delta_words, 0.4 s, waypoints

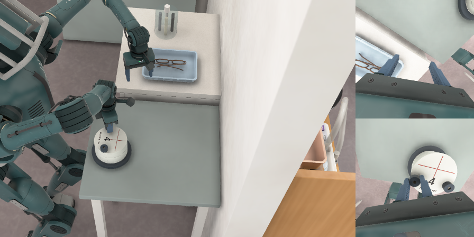R -161 1421 1010, 0 100 -1, 37 0 -93, 26. L -58 1378 1226, 1 100 1, -95 1 -32, 80. Base. Camera 2347, 5 80 60, 100 -7 0

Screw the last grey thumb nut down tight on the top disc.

R right 2 down 2 away 2 tipaway 1 cw 55 tipright 1 close 5 L right 1 tipaway 0 B500500500
